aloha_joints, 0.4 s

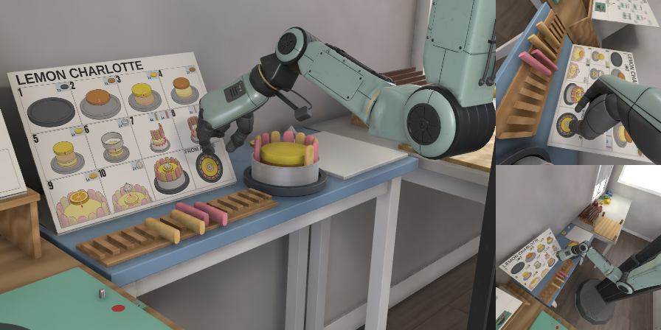R joints 72 -3 107 27 -65 -89, 305 -454 108, -2 -57 -82, 100 2 -4, 9, tips 20 36 148, 21 77 150, 8 52 90, -13 48 79. Torso joints 777. Base. Camera 589 749 486, -26 -91 -32, -96 27 2
[1.261, -0.050, 1.874, 0.476, -1.141, -1.545, 0.08, 0.020, 0.036, 0.148, 0.021, 0.077, 0.150, 0.008, 0.052, 0.090, -0.013, 0.048, 0.079, 0.777, 0.000, 0.000, 0.000]

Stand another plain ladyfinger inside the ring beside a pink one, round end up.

[1.120, 0.180, 1.633, 0.526, -1.533, -1.320, 0.08, 0.020, 0.036, 0.148, 0.021, 0.077, 0.150, 0.008, 0.052, 0.089, -0.013, 0.048, 0.079, 0.777, 0.000, 0.000, 0.000]
